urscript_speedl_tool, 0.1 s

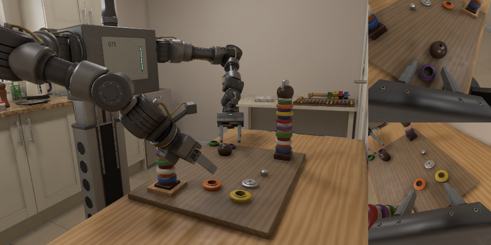R 31 253 638, 60 70 40, 55 1 -83, 70. L 173 322 1060, -14 69 -71, -98 0 19, 60. Camera 379, -1 22 97, 100 5 0

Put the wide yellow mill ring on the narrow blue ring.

speedl(in_tool([0.017, 0.108, 0.216, 0.00, 0.00, 0.00]), a=5) # right
rq_move(92) # right
speedl(in_tool([0.000, 0.000, 0.000, 0.00, 0.00, 0.00]), a=5) # left
rq_move(115) # left
